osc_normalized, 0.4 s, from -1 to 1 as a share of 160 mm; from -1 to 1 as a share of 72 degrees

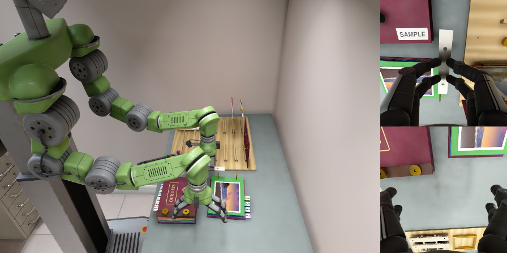R 473 -257 106, 0 0 -100, 98 -19 0, 126, tips 18 -88 138, 18 88 138, -18 88 138, -18 -88 138. L 532 4 88, -1 1 -100, 17 98 1, 7, tips 18 11 145, 18 -12 145, -18 -13 146, -18 13 146. Base. Camera 465 -847 904, 0 82 -57, 100 -5 -7

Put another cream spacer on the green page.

[0.000, -0.002, 0.000, 0.000, 0.000, 0.000, -1.00, 0.000, 0.000, 0.000, 0.000, 0.000, 0.000, 0.000, 0.000, 0.000, 0.000, 0.000, 0.000, 0.338, -0.249, 0.004, 0.002, 0.000, -0.007, 1.00, 0.000, 0.000, 0.000, 0.000, 0.000, 0.000, 0.000, 0.000, 0.000, 0.000, 0.000, 0.000, 0.000, 0.000, 0.000]
